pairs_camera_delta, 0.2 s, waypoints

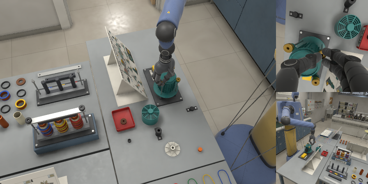R 137 -62 1433, 1 55 83, -91 34 -22, 0, tips 0 -11 176, 15 9 178, -15 10 179. Base. Camera 1357, 0 -56 -83

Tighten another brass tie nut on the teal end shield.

position x=+0 y=+0 z=+2 rotation rx=+0.2 ry=+11.6 rz=+18.1 thumb thumb_x=+0 thumb_y=+8 thumb_z=-4 index index_x=+0 index_y=-7 index_z=-3 middle middle_x=+0 middle_y=-10 middle_z=-4 | base forward=+0 left=+0 turn_left=+0.0
